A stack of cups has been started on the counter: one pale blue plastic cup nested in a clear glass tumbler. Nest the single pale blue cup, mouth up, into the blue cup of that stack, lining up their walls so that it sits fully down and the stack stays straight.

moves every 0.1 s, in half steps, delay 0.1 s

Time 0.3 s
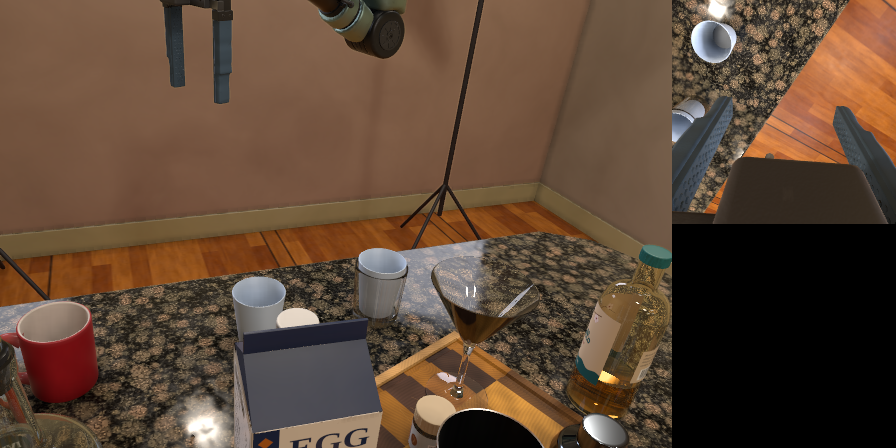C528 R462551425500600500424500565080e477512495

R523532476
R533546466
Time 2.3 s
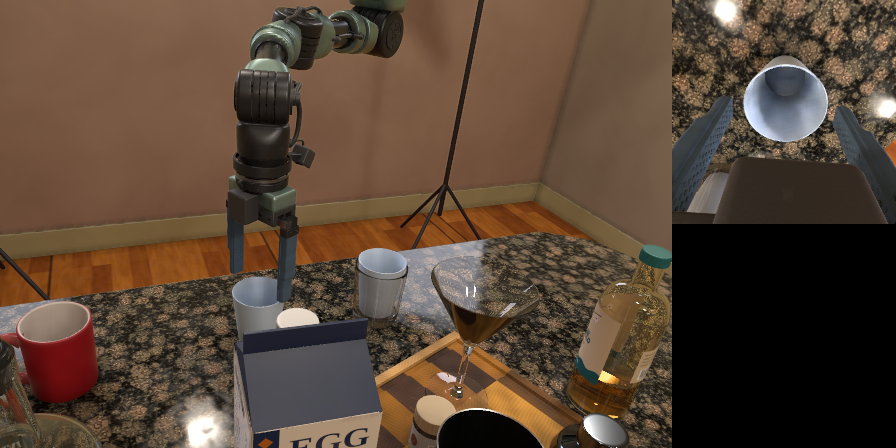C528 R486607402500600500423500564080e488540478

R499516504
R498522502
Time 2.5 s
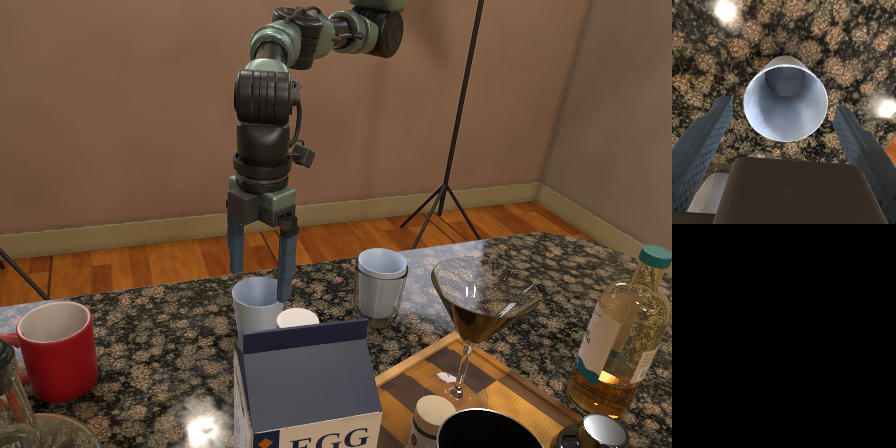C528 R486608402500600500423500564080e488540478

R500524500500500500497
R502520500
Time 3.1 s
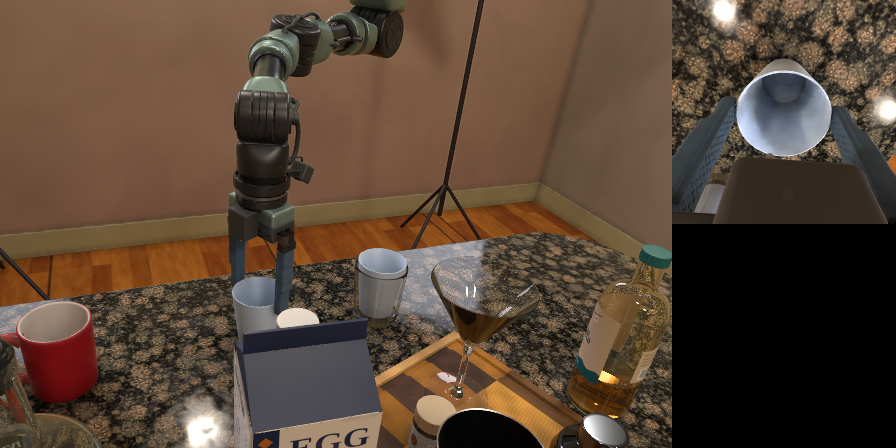C528 R485613403500600500423500564074e488543478

hold
R502500500500500500497
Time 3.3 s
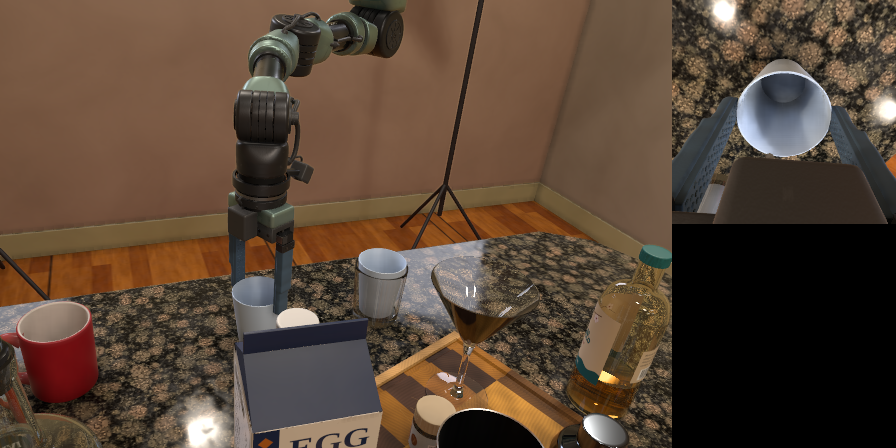C528 R485613403500600500423500564072e488543478

hold
hold
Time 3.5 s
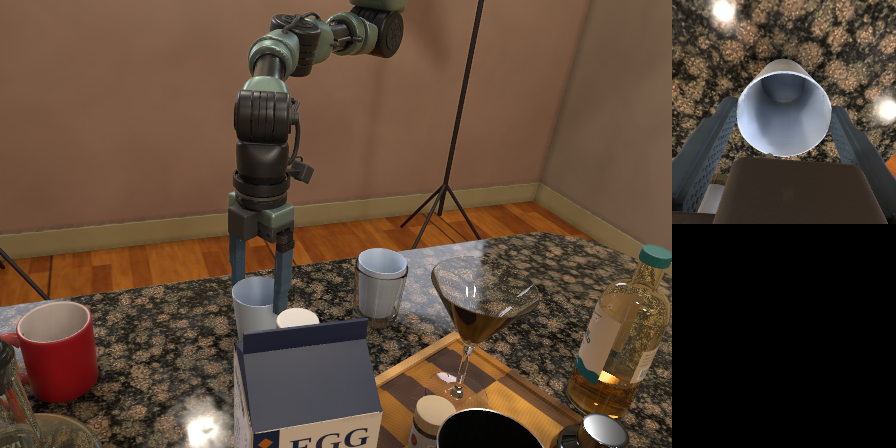C528 R485613403500600500423500564071e488543478

R500500500500500500496
R500500500500500500509
R500498500
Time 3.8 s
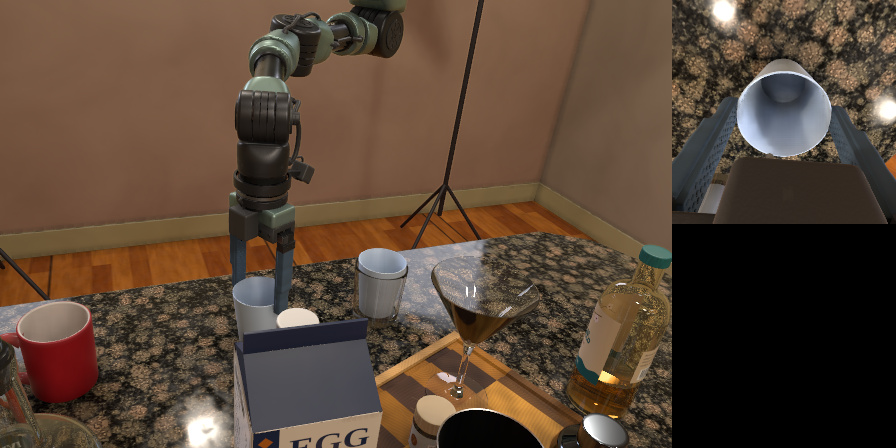C528 R486613403500600500423500564071e488543478

R500484500
R502466502
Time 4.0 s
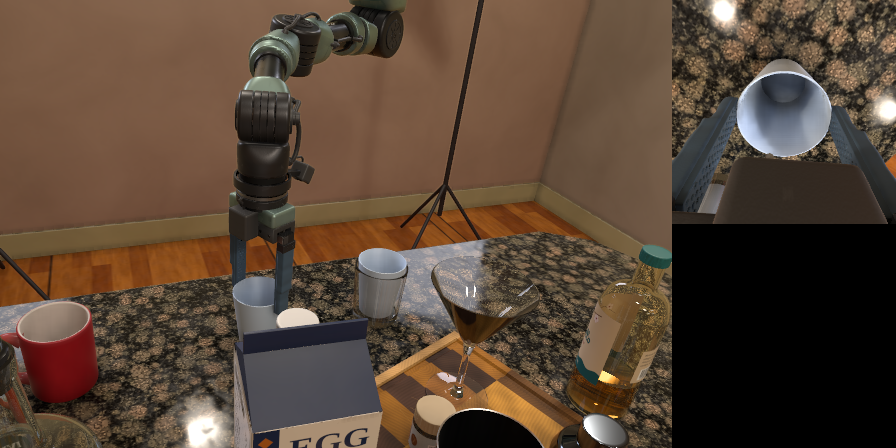C528 R486613403500600500423500564071e488543478

R509442505
R518424509
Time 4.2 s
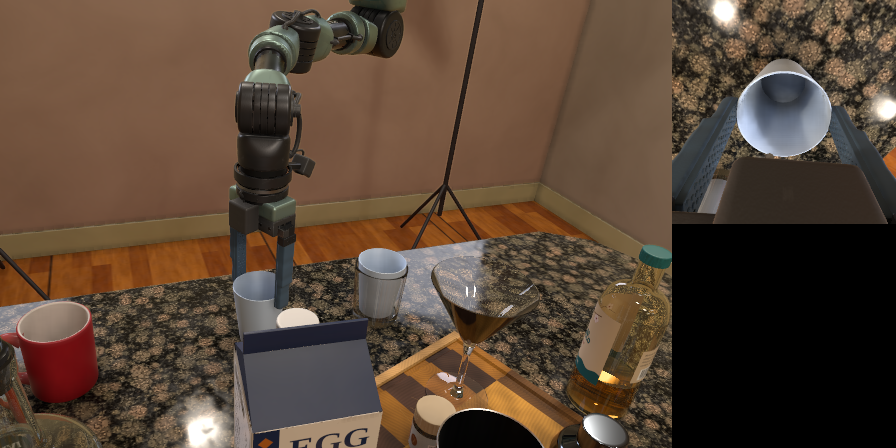C528 R486610403500600500423500564071e487541478

R531414515
R544414523
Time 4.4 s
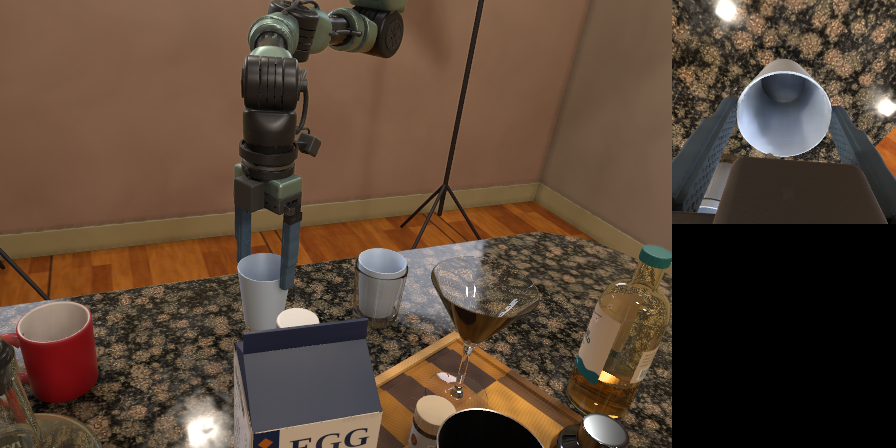C528 R488601404500600500423500564071e486536479

R559422529
R570432536502502498500
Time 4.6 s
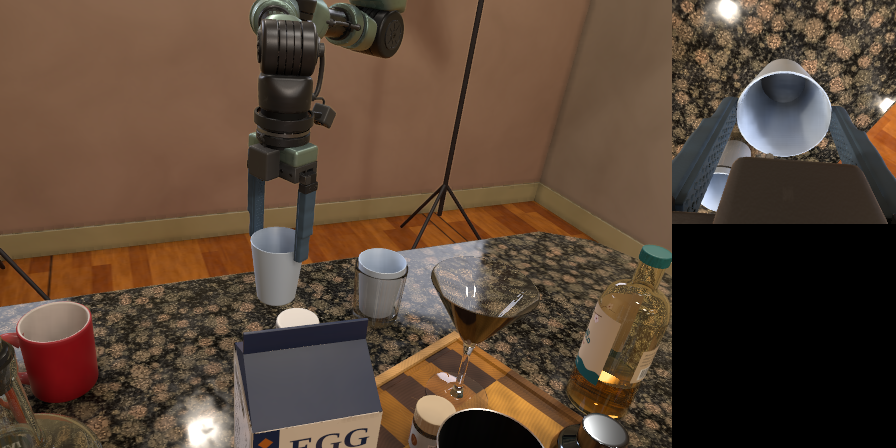C528 R492592406499600500423500564071e485531481

R581448540
R588462543e498462514
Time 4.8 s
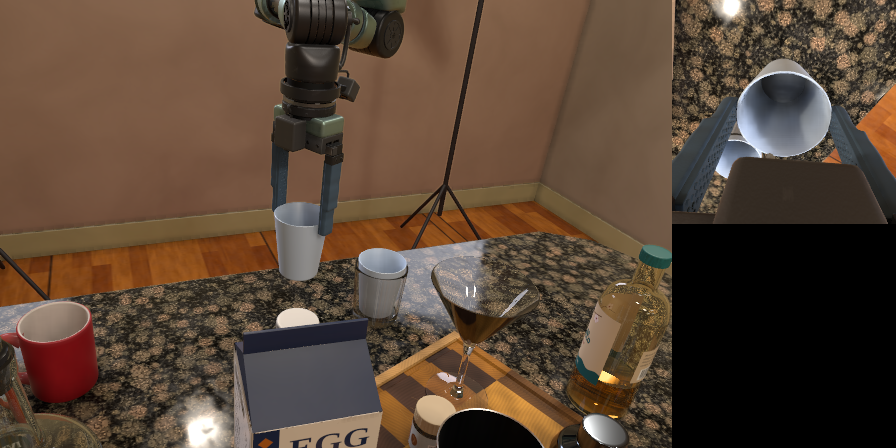C528 R500584410500600500423500564071e484526483

R592478544e502468512
R588492543
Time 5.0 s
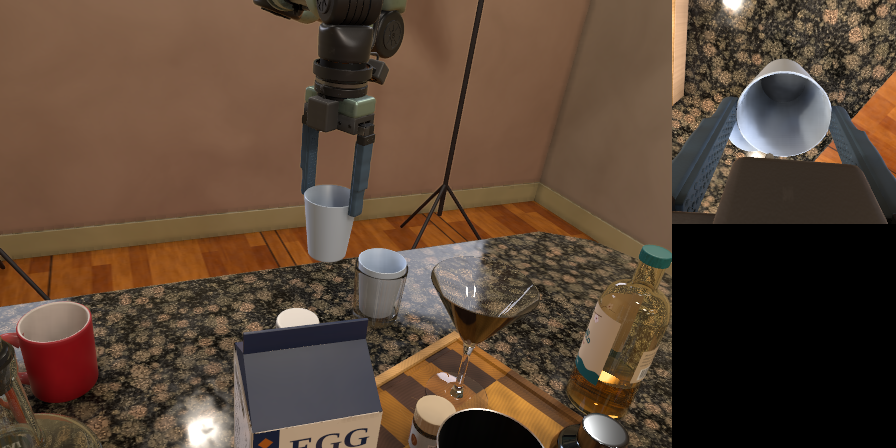C528 R510580415500600500424500564071e483521485

R575510537
R559524529
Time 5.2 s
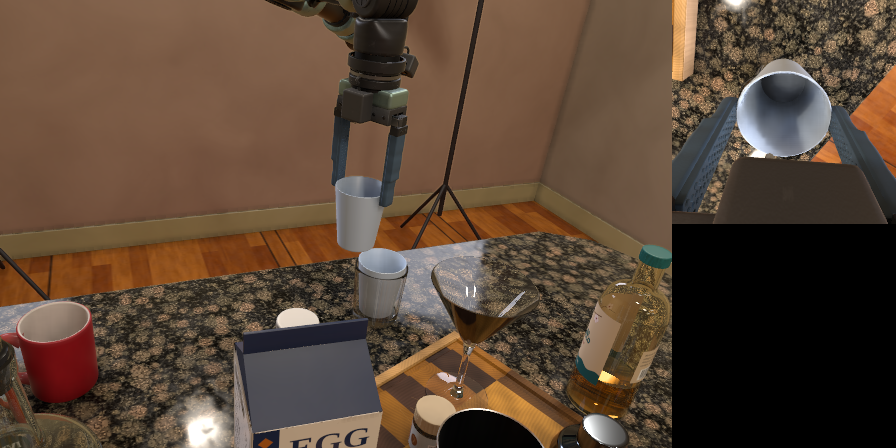C528 R520579420500600500424500564071e484519486

R537528516
R517526507
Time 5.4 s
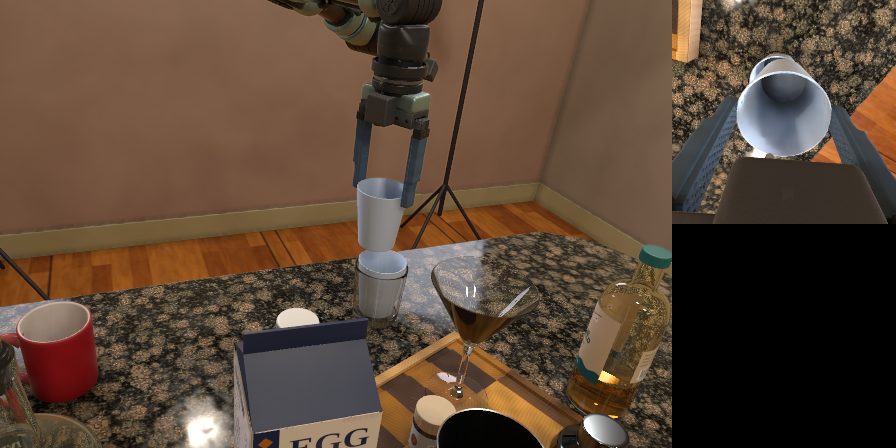C528 R526581423500600500424500565071e484519485

R507516503
hold
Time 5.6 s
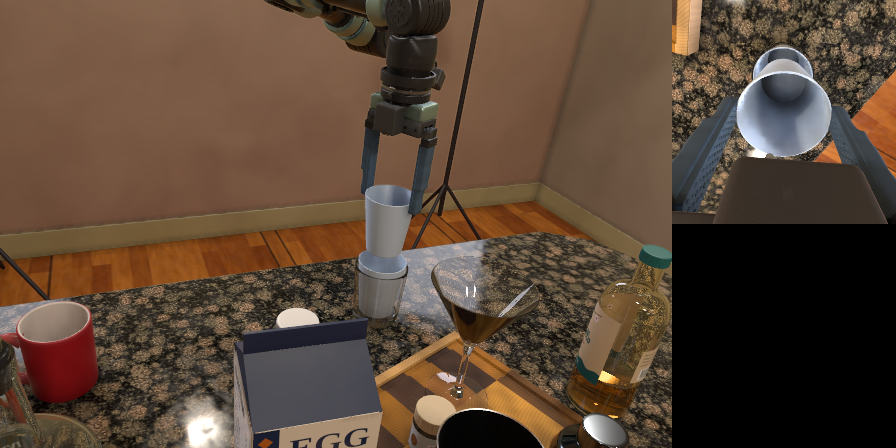C528 R528584424500600500424500565071e484520485

hold
R500512498
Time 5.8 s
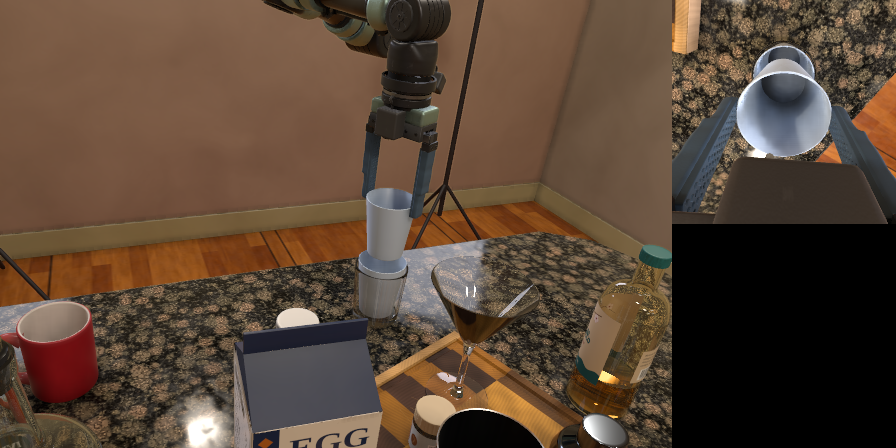C528 R529585424500600500424500565071e484520485

R500528498
R500544500
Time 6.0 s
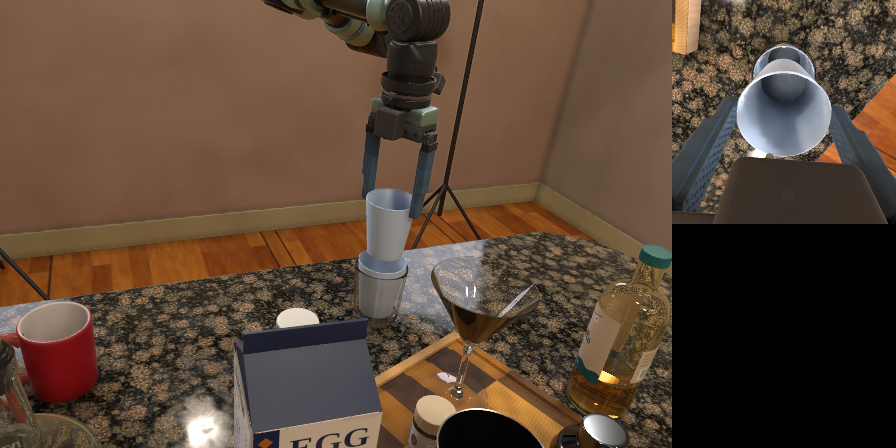C528 R529586424500600500424500565071e484521485

R498552500498500500500
R498552500
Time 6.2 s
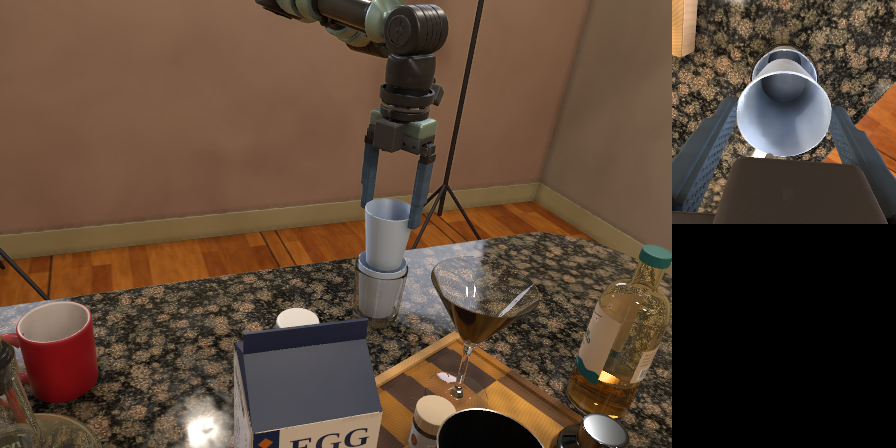C528 R529590424500600500424500564071e484523484

R500546500
R500534500
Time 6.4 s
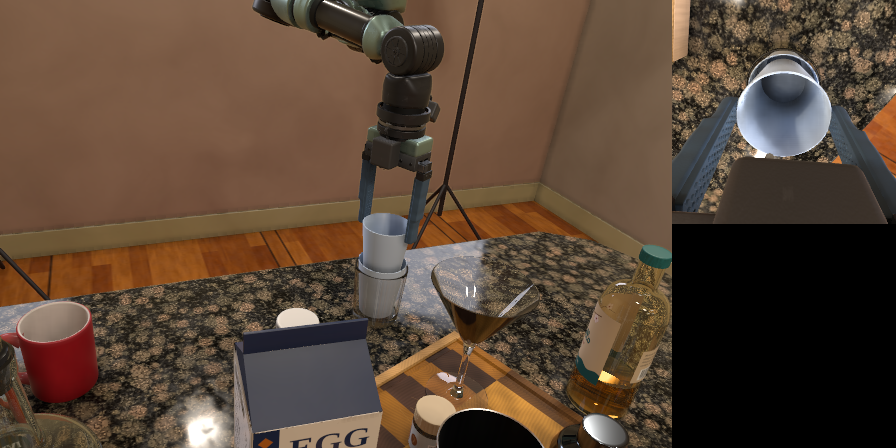C528 R529596424500600500424500565071e483526484

R500522500
R500516500
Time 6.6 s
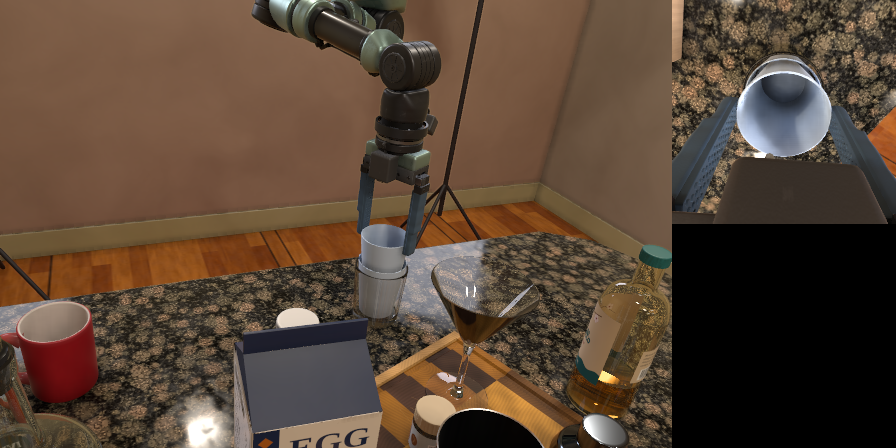C528 R529600424500600500424500564071e483528483

R500512500
R500508500
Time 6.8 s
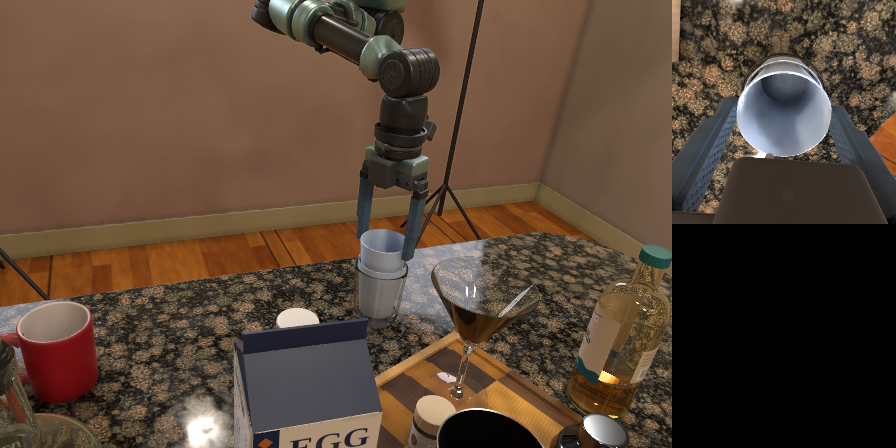C528 R529602424500600500424501564072e483528483

hold
R500506500
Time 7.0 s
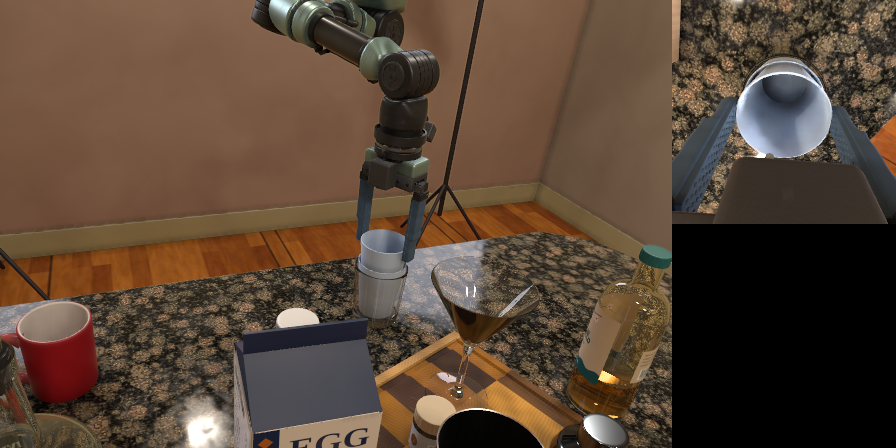C528 R529602424500600499424501564072e483529483

hold
R500504500500500500510
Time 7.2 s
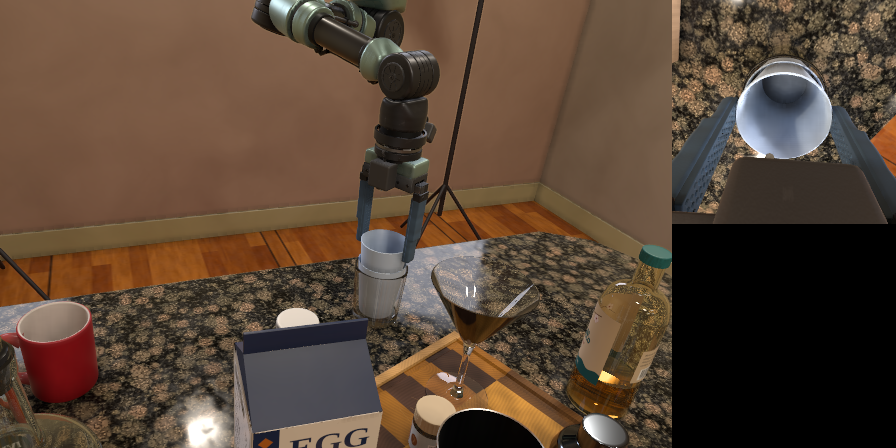C528 R529603424500600499424501564072e483529483

hold
hold
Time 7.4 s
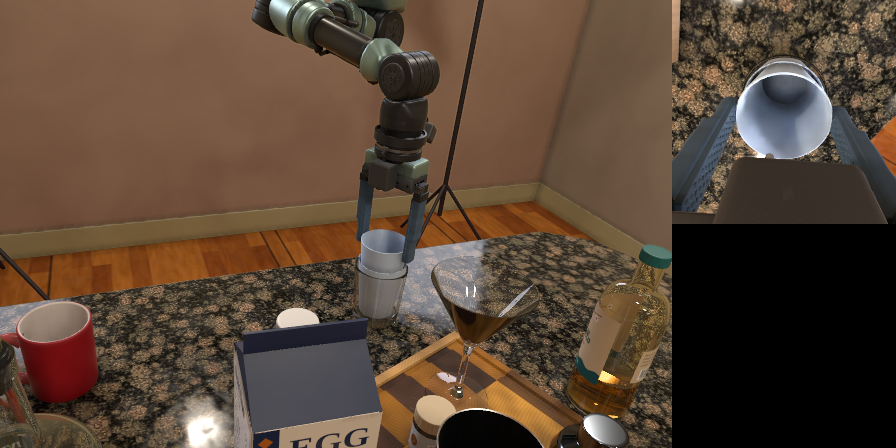C528 R529603424500600499423501564078e483529483

hold
R500498502
R500484500
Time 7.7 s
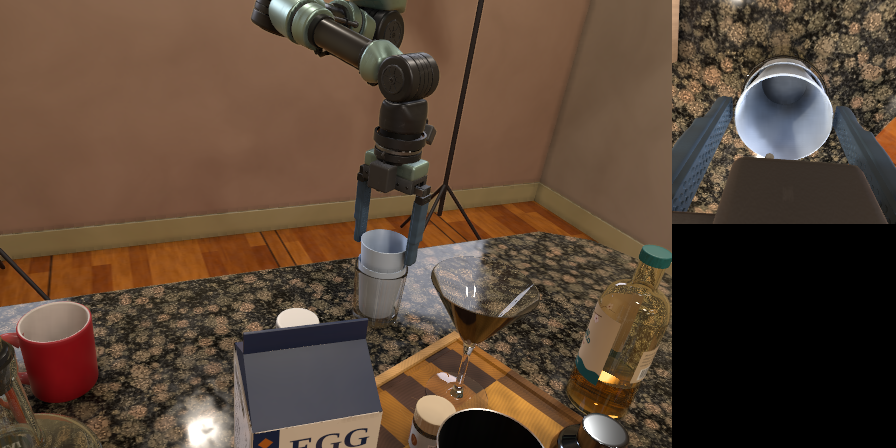C528 R529603424500600499424501564080e483529483

R500468498
R498452498
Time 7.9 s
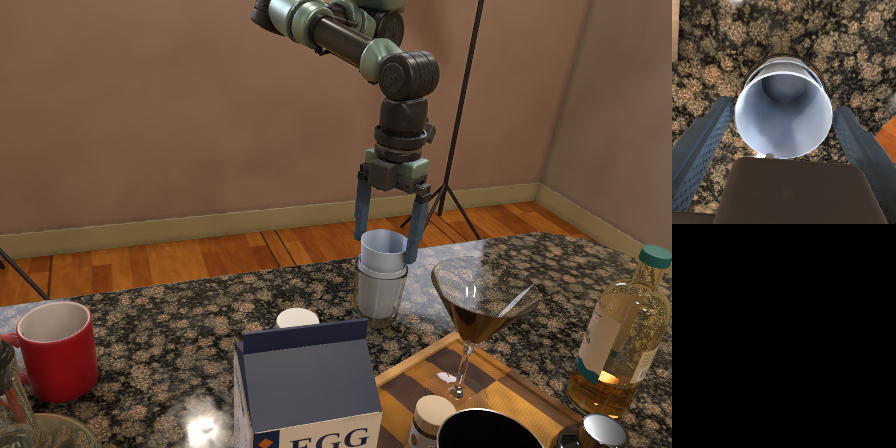C528 R529602424500600499424501564080e483528483

R500440500
R500430500
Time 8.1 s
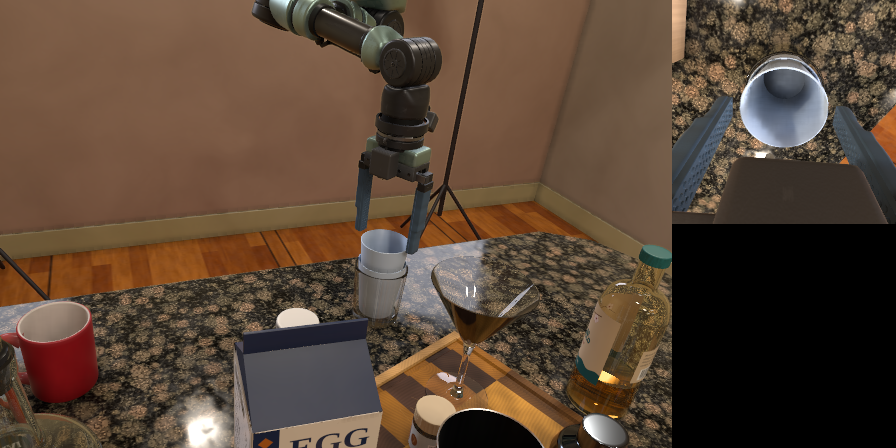C528 R529597424500600499424501564080e483526484

R500424500
R500432500
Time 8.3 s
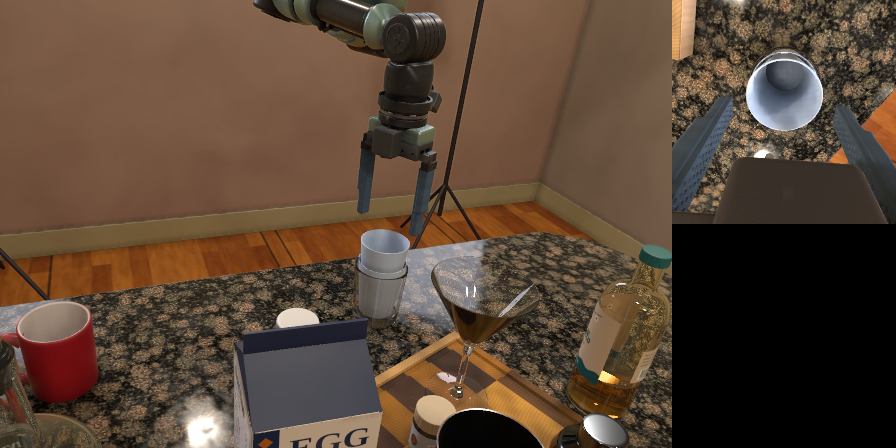C528 R529589424500600499423501564080e483523484

R500446500
R500460500
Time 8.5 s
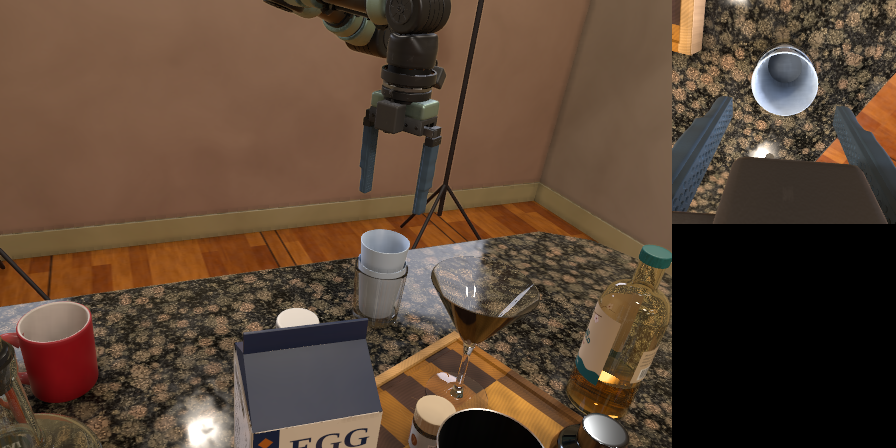C528 R528581424500600499424501564080e484519485

R500474500
R500488500
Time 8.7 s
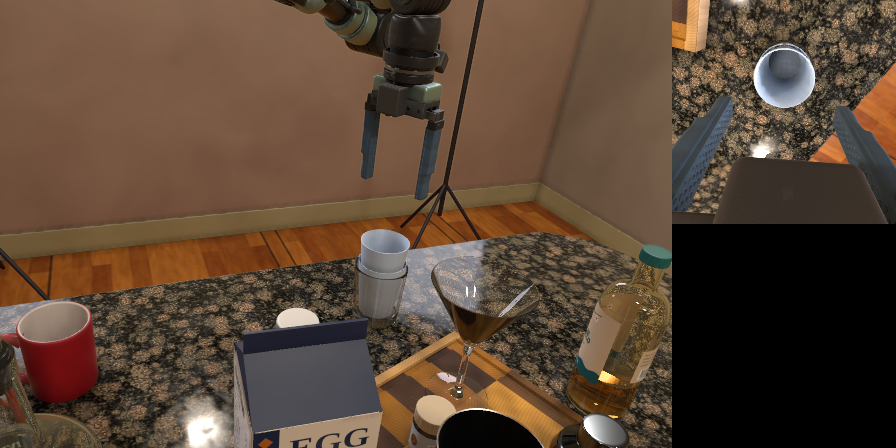C528 R528577424500600499424501564080e485517486

hold
hold
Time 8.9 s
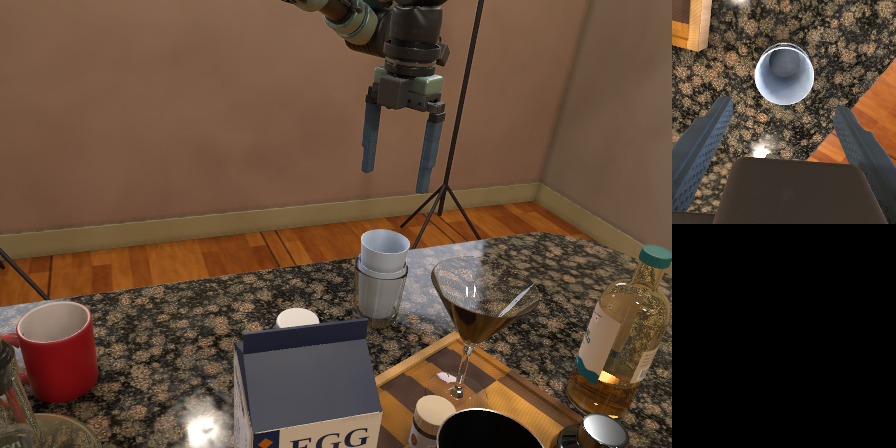C528 R528575424500600499424501564080e485517486

hold
hold
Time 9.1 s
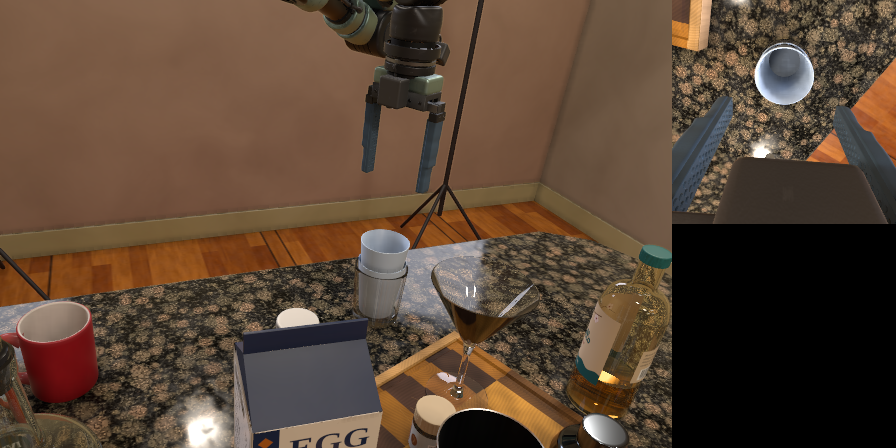C528 R528575424500600499423501564080e485516486

hold
hold
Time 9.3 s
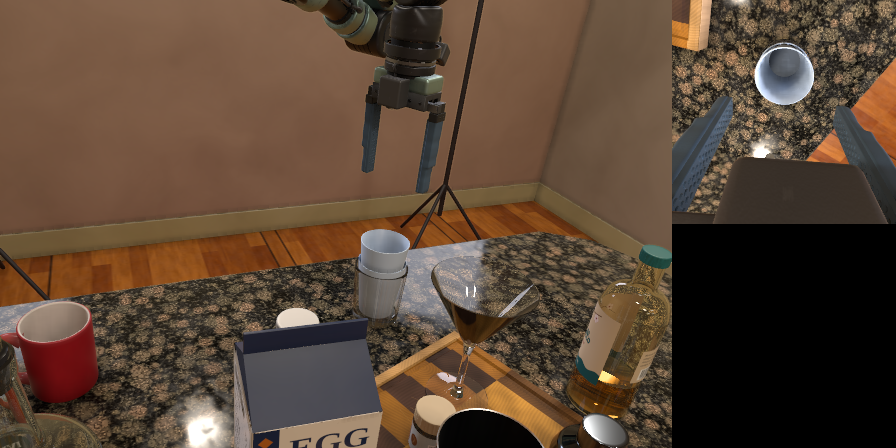C528 R528575424500600499424501564080e485517486

hold
hold
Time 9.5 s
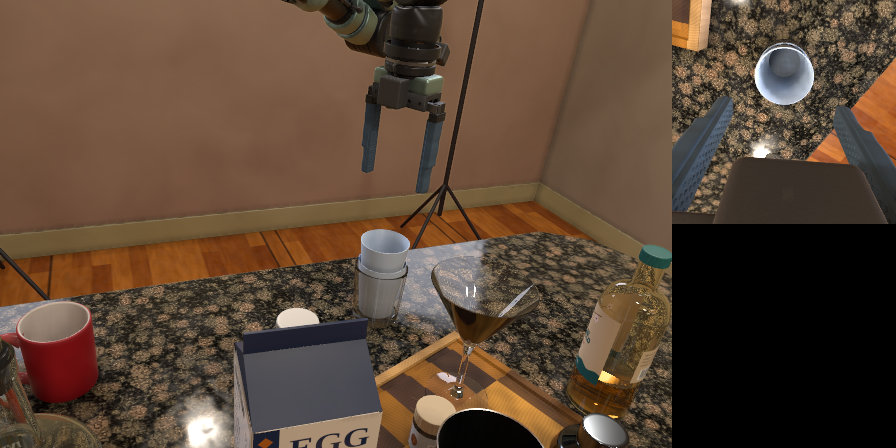C528 R528575424500600499424501564080e485517486

hold
hold
